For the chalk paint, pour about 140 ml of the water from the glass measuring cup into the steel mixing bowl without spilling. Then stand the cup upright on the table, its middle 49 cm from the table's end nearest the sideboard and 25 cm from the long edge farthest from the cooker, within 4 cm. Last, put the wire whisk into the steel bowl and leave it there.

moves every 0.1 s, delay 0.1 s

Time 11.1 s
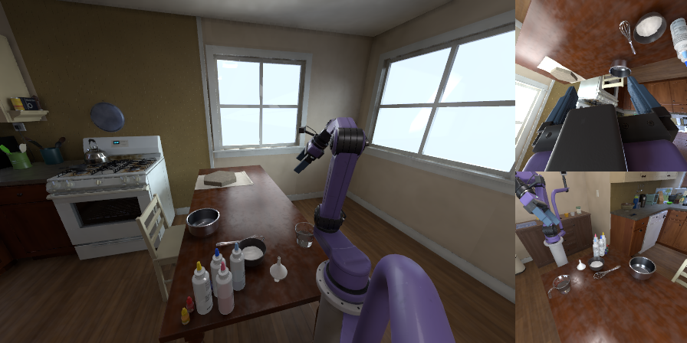C520 R551558438453579538472527408094e559516352

hold
R501502500500499499500
R502506499500497498500
R504512498500495496500
R506517498500493494496
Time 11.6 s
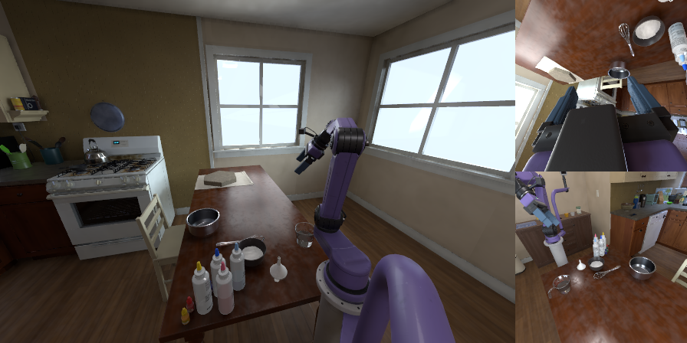C520 R552560438453580536476528407094e560516352

R508522497499490492500
R510527496499488490500
R512530496499487489500
R512531496499486489496
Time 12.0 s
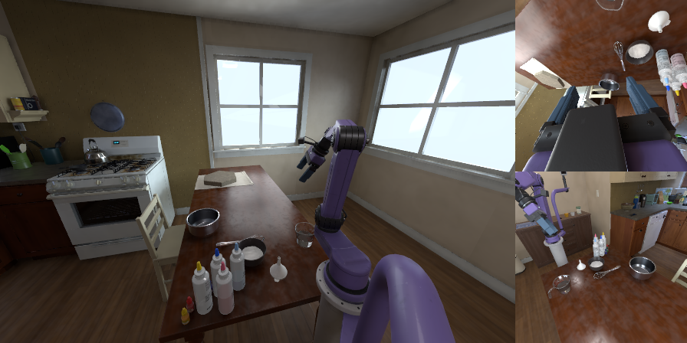C520 R556570437459587529495529404090e561515355

R512530496500486489500
R512530496500486489500
R513531496501486489500
R513531497501486489496
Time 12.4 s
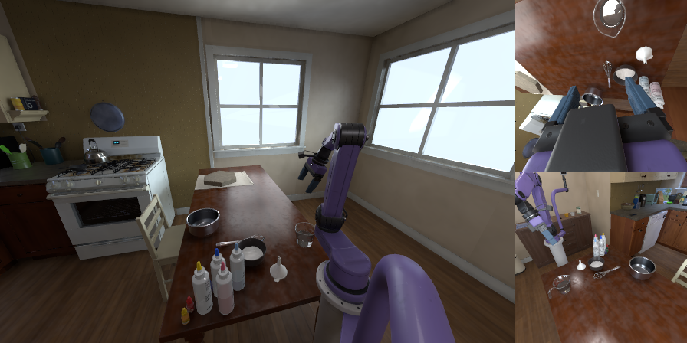C520 R561584435469593521521528406086e564514359

R512531497502486489500
R513531497503486489500
R513531498503486489500
R512531498503486489496e500498513
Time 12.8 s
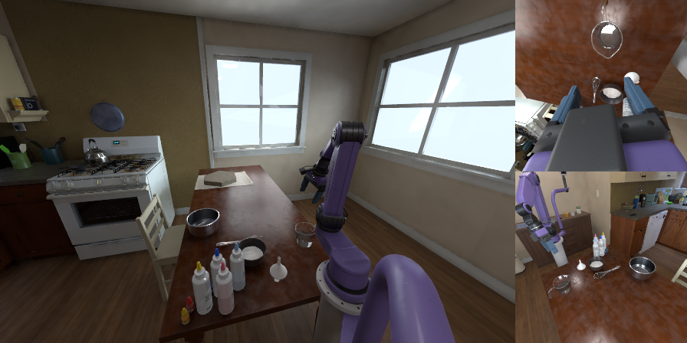C520 R567598434480596518545526414082e565513363

R513531498504486489500e500498513
R512530498506486490500e502499513
R510524499505489492500e495499515
R507516500503492495500e486499515
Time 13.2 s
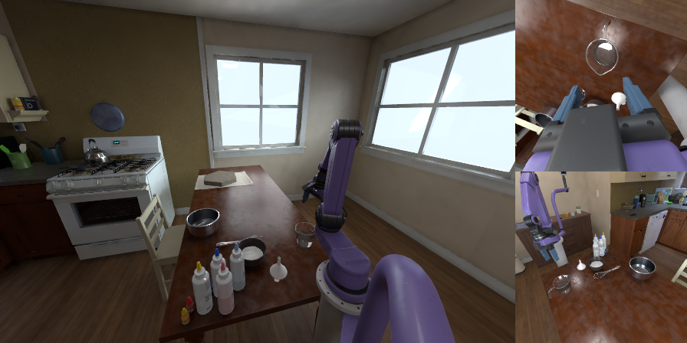C520 R572612433491597522566523428078e566512370

R505512499503494496500e485500513
R504511499503495496497e489500511
R504510500502495497500e493501511
R504511500502495497496e495501512
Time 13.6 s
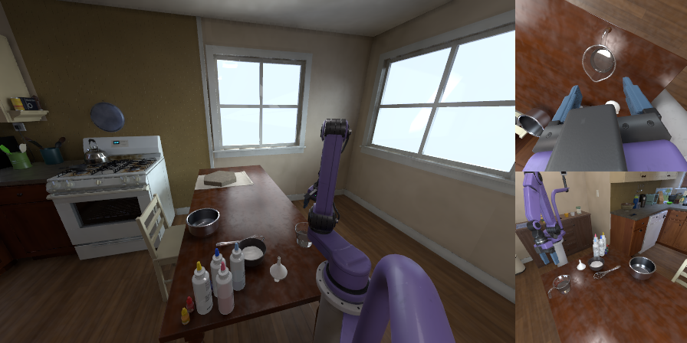C520 R574617433495597526573521435078e561512375

R505513500503494496500e497502513
R506515499504492495500e500503514
R507516499504492495500e502504514
R506516500504492495500e503506513
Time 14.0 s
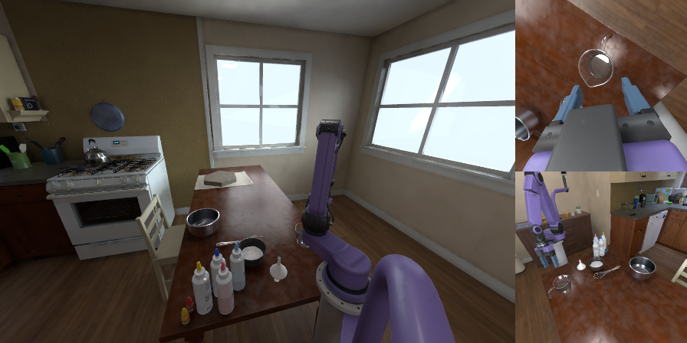C520 R577623432497595530581520444074e560513381

R506515500504492495500
R505514499503493495497
R505513500503493496500
R506514500504493496500
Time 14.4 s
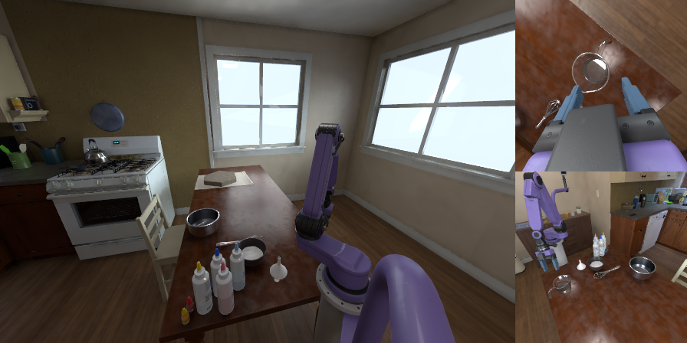C520 R579630432500594535587517454074e561516386

R507517499505492495500
R506516499504492495500
R505512499503494496500
R503507499502496497500
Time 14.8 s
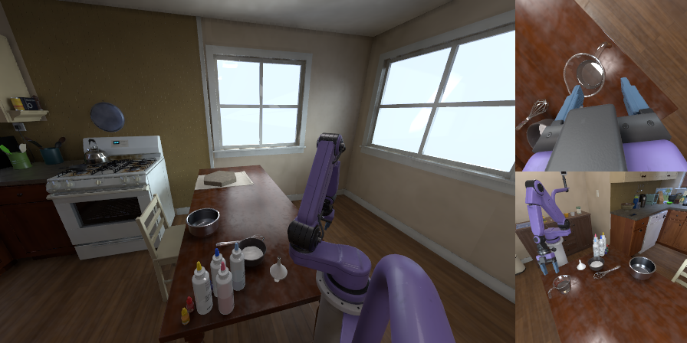C520 R582637432502591541593514465071e563523385

hold
R501500500
Re501498503
hold
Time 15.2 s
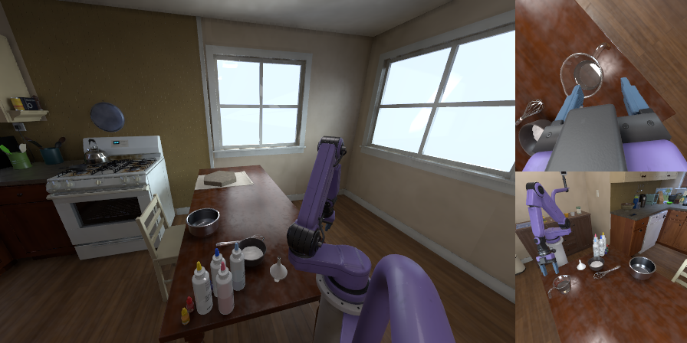C520 R582638432503591542594512468071e564526384

hold
hold
R500504502500500500493
R500510505500500500480
R500517508
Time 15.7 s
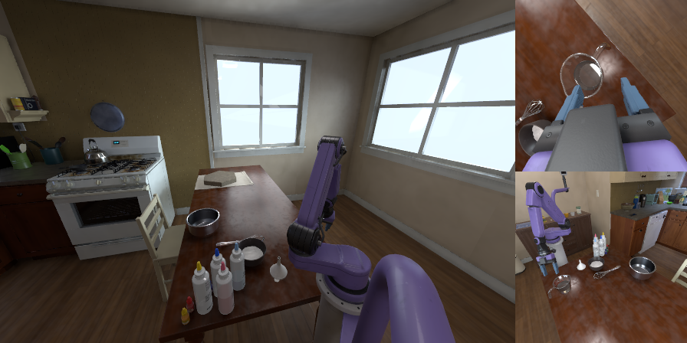C520 R582639433503591542594512468071e564526385

R501523511500500500483
R501527513
R500528514500500500496
R500524511
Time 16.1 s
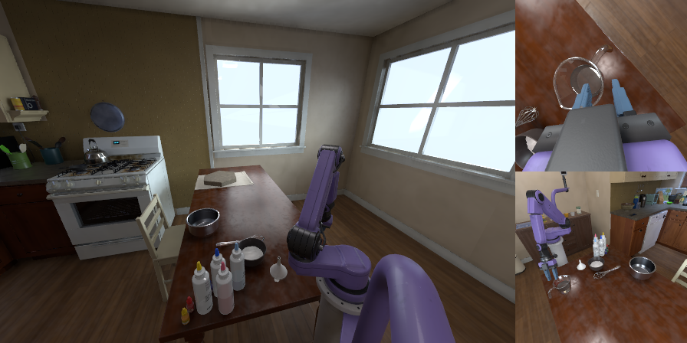C520 R583648437502591542594512468040e567535390

R501518508
R501512506
R500509504
R500505502
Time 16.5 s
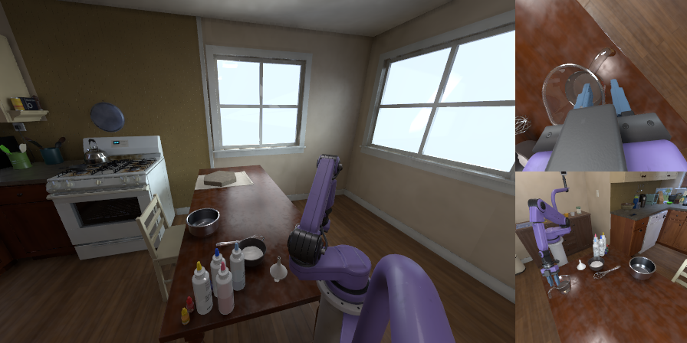C520 R583657441502591542594512468036e568543394

hold
hold
R500499500500501500464
hold
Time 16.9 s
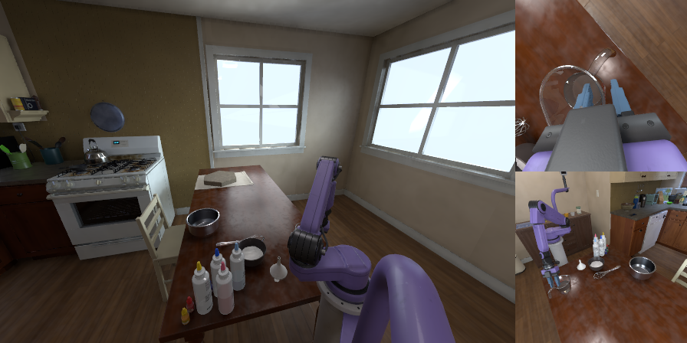C520 R583658442503591542594512468036e568545394

R500500500500500500500
hold
hold
hold
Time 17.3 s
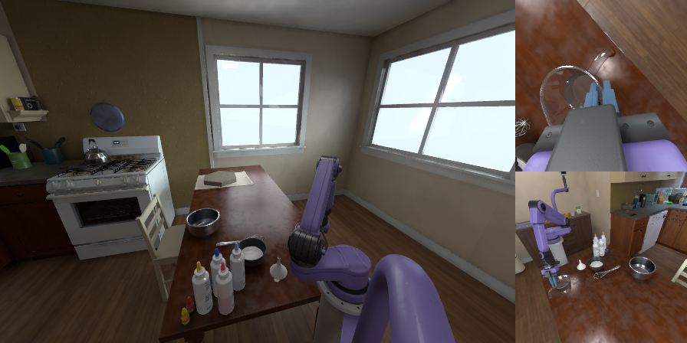C520 R583658442502591542594513467011e568544394

hold
hold
R500496500
R500491500
R499483501
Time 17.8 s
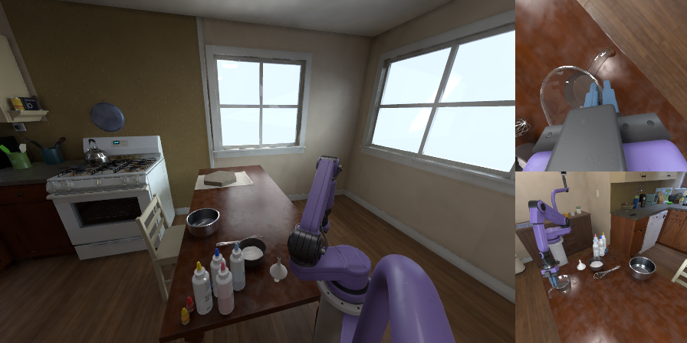C520 R583658442503591541594512467011e568544395

R497476502
R493469502
R489468502
R488473502
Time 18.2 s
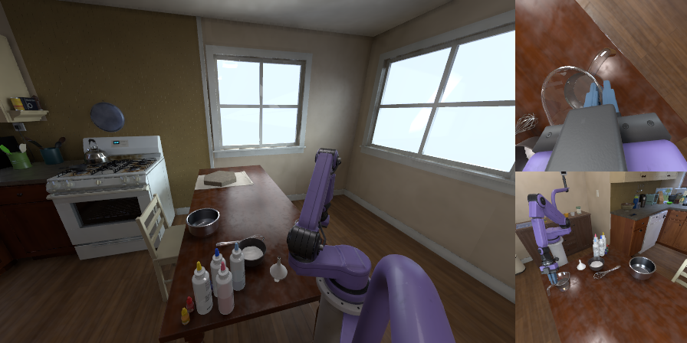C520 R581649442503591541594511468011e565536393

R488478502
R490484502
R494489501
R497494501
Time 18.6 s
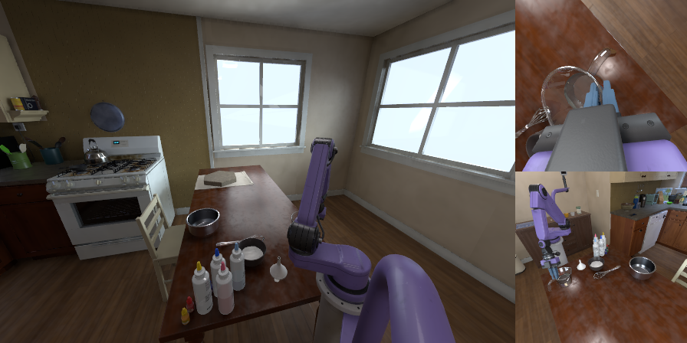C520 R576639443503591541594511468011e560527392

R499497500
hold
R500498500501500501500
hold
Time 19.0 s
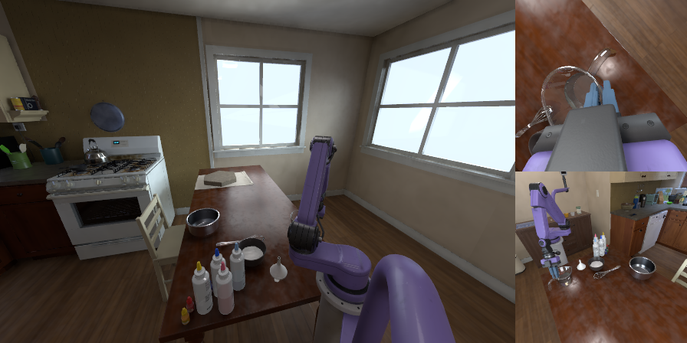C520 R576638443503591541594511468011e559526392

hold
R496497503501498502500
R491496507501496502500
R485495512501495501500
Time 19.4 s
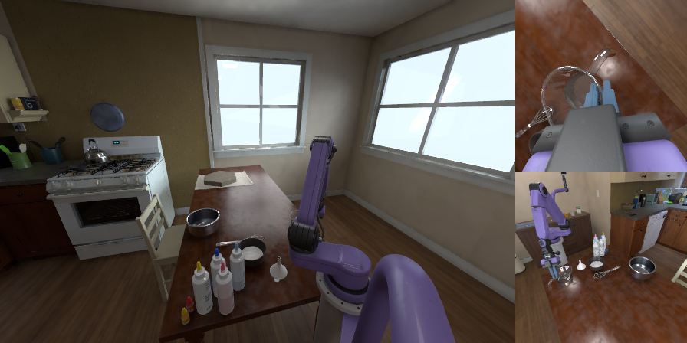C520 R575638444502591542594512469011e559526392

R479494517501493501500
R471492523501490502500
R466490526500488502500
R462490527501487502500
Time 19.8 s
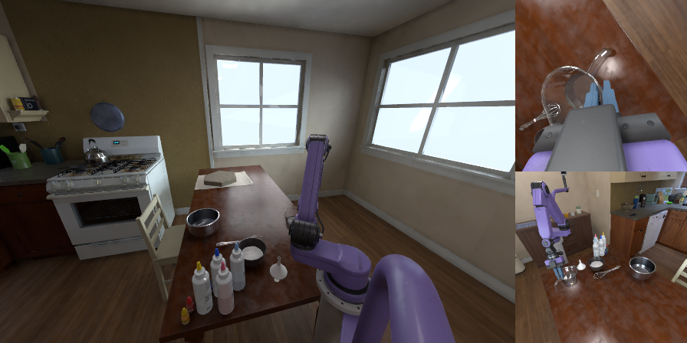C520 R566636451497591542597513480011e556525397

R459490527501488502500
R455490527501489502500
R454491526501490502500e484502514
R452492525500491502500e482504512
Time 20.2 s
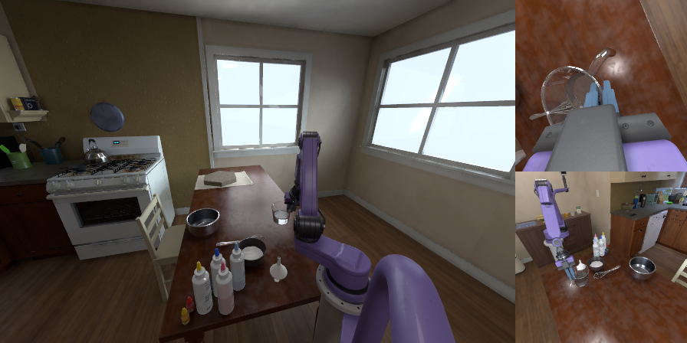C520 R548633463488590541599514497011e551524404

R451491522500493502500e481505511
R450491520501494502500e479506509
R450492519501495502500
R449493517500497502500
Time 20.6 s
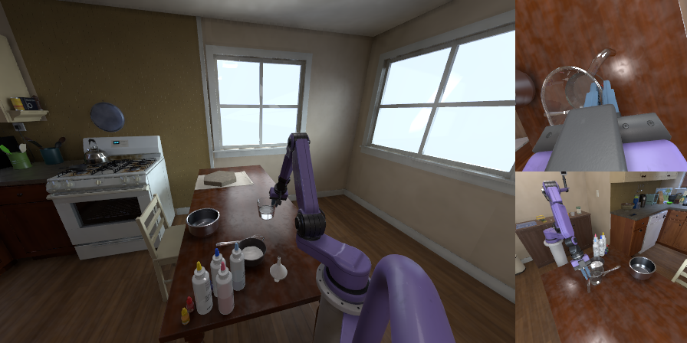C520 R527631473483590539598515509011e542526409

R448494515500498501500
R447494513
R448495512
R448495512
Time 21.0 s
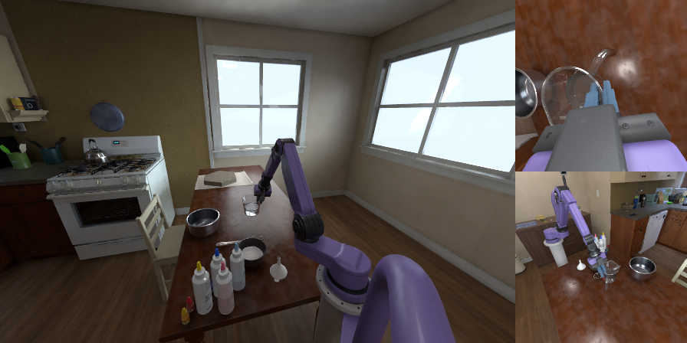C520 R504629479482591538598514513011e530532411

R448495512
R447495512
R448495512
R448495512
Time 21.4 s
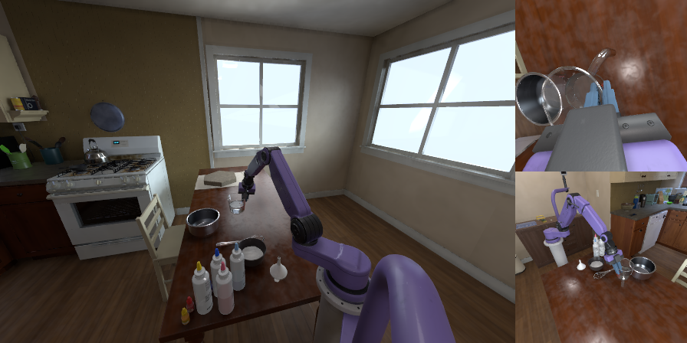C520 R481629485482591538598514513011e517540412

R449495512
R451493511504500500500
R456490511506500498500
R468489507508500497500
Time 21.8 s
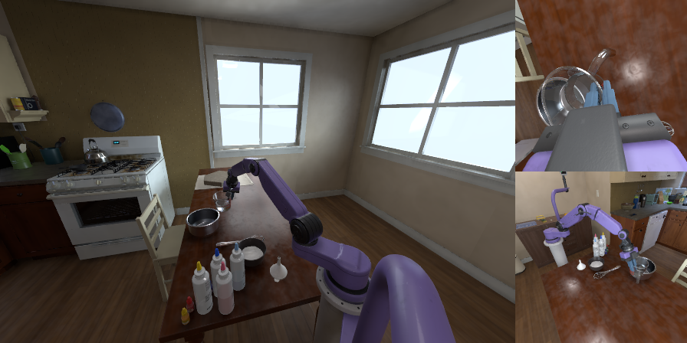C520 R459628489483590540598512513011e505554414

R482489505508500497500
R491491503507499498500
R496493501505499499500
hold
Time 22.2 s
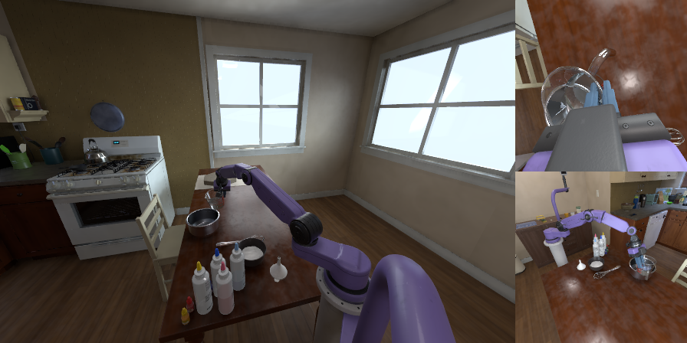C520 R450625491489586549599505514011e498561413

hold
hold
hold
hold
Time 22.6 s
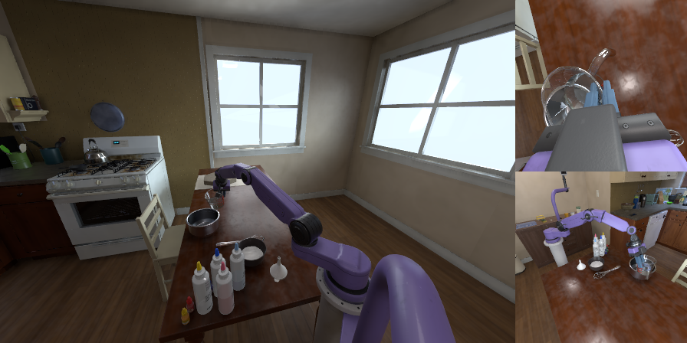C520 R450625491490586551599503514011e498561412

hold
R499497501
hold
hold
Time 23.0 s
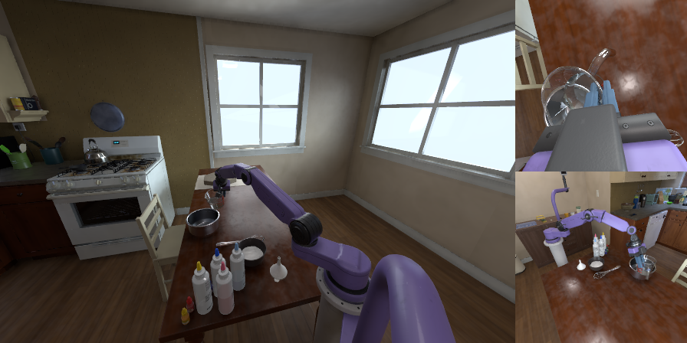C520 R450625492490586551599503514011e498561412

hold
R499496499502500499500
R499495499504500497500
R498493498507500495500
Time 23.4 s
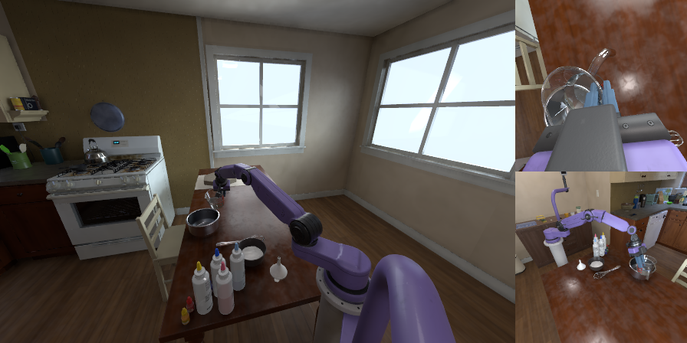C520 R450624492491585552599502514011e498561412

R499492498510500494500
R497491497513500492500
R497491496514500490500
R496492495514500490500
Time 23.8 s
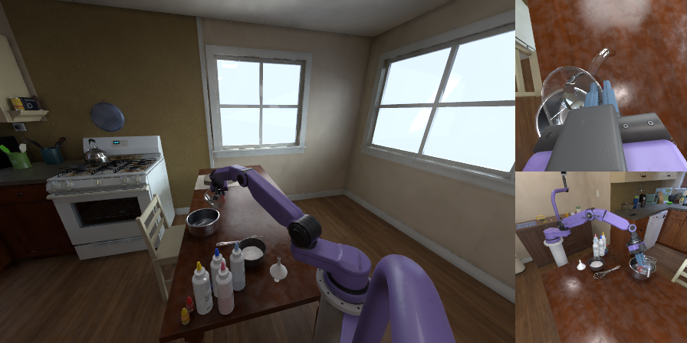C520 R449622491500577564598489513011e494561407

R495493494514500491500
R495495494512500492500
R496497495510499493500
R497497497508499495500
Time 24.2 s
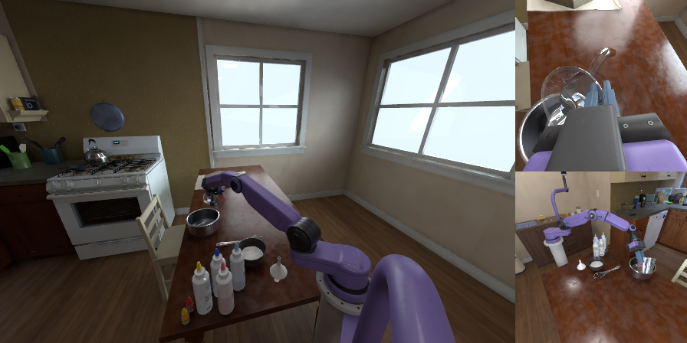C520 R447620488511562578595472509011e488564400

R497499496506500496500
R498499497505500497500
R498498498505500498500
R498499498504500498500
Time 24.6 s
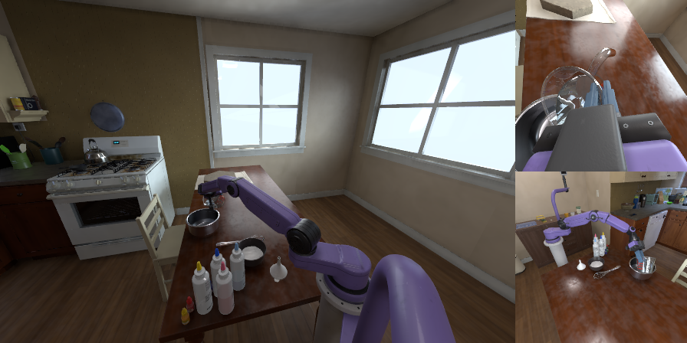C520 R446620487515553584593464507011e486567397

R498499498504500497500
R498498498505500497500
R498498497505500498500
R499499498504500498500
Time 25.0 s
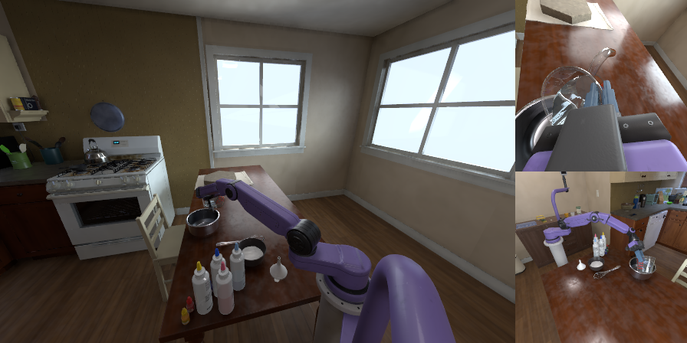C520 R445620486517547587591459504011e484570396

R498500498504500498500
R498499498504500498500
R498499498504500498500
R499499499504500498500
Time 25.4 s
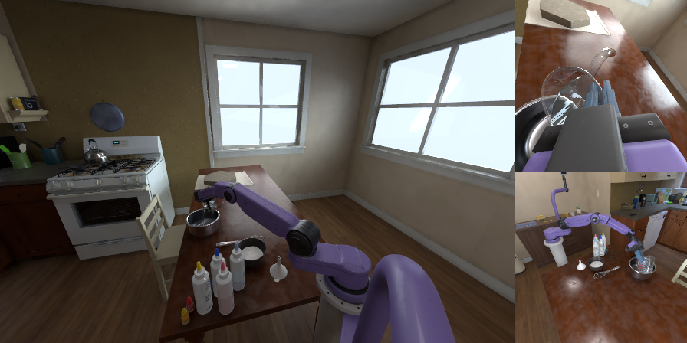C520 R445620485519542589589455502011e483572395

R499499499503500499500
R499499499503500499500
R499499499503500498500
R498499498503500498500
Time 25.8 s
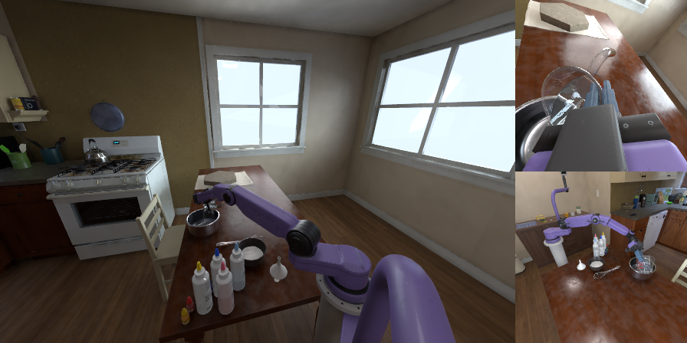C520 R445620485520538590588453500011e482574394

R499499499503500499500
R499499499503500499500
R499498499503500499500
R499499499503500499500
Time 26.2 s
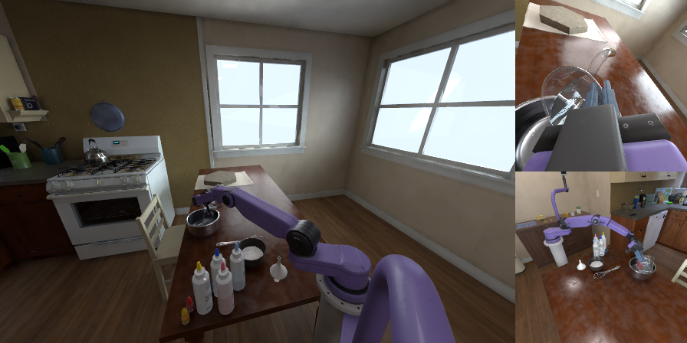C520 R444621484521534592587450498011e481576394

R499499499503500499500
R499499499503500499500
hold
R500499499502500499500
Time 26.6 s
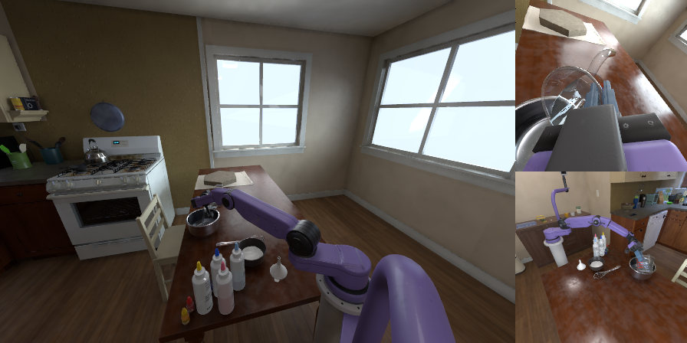C520 R444621484522530593586449497011e481577393

hold
R499499499502500500500
R499499500502500500500
R499499499502500499500
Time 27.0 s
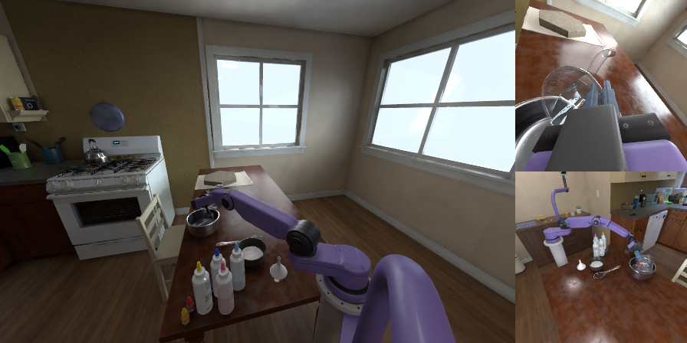C520 R444621484522529593585448496011e481578393

hold
hold
R500498500502500500500
hold
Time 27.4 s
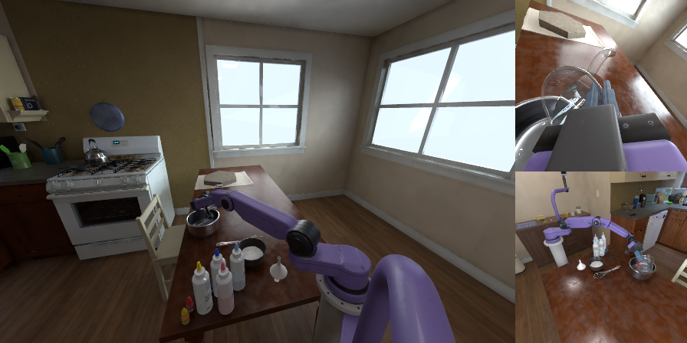C520 R443621483523528593584447495011e480579393

R500499500
R500499501499500501500
R501498502497500503500
R503497504494500506500
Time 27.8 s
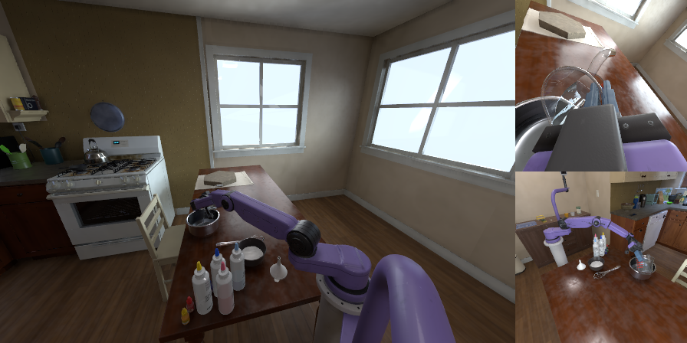C520 R443621484522528593585447496011e480579393

R504496505490500509500
R505495507488500511500
R505495507487500511500
R506496508487500511500
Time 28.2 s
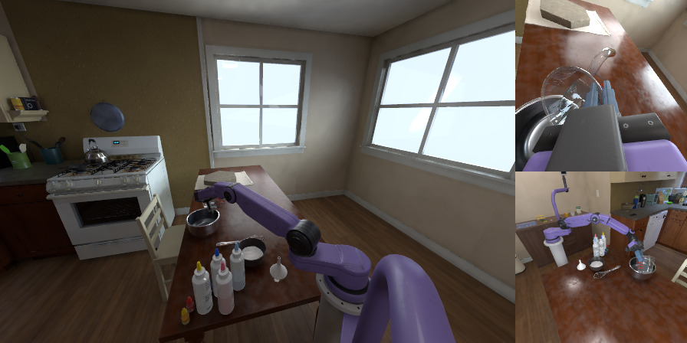C520 R445620486518545588590457503011e484570396

R505497508487500512500
R505500507486500512500
R504502506486500511500
R504504506487501511500
